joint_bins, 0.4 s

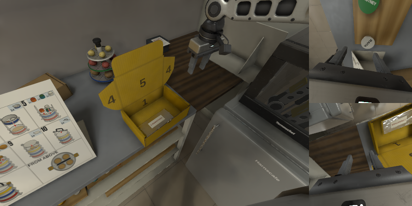R joints 105 43 -114 82 102 -73 15, 531 -253 193, 7 5 -100, -36 93 2, 50. L joints 96 111 -106 75 -80 84 62, 183 653 129, 3 -18 -98, 98 18 0, 77. Torso joints 471. Base. Head -10 50. Camera 116 -13 519, 63 -11 -77, -17 -98 0

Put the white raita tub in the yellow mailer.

128 127 128 127 128 128 128 117 128 121 119 120 133 122 126 179 127 128 128 128 128 128
